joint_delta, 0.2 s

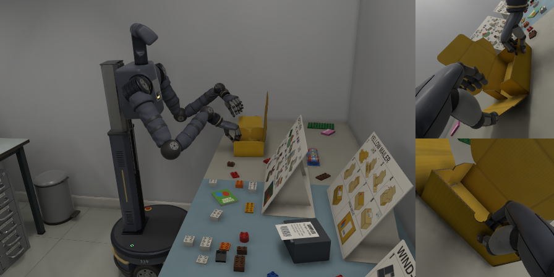R joints 32 26 -52 115 6 -79 47, 526 -70 58, 21 0 -98, 96 18 20, 0, tips 17 43 122, 21 55 125, 6 52 125, -12 49 121, -27 49 109. L joints 16 19 5 109 71 -78 -57, 531 169 138, 40 -35 -84, -29 82 -49, 57, tips 15 -11 125, 21 -83 126, 4 -83 125, -13 -84 122, -28 -86 109. Torso joints 683. Base. Camera 550 -1775 726, -9 93 -36, 100 8 -5

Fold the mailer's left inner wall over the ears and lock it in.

R496498496485502507500500t505537476i498475487m499488494r501495498l500500500 L508503500489496497516499t500500500i500500500m500501500r500500500l500500500 B500500500
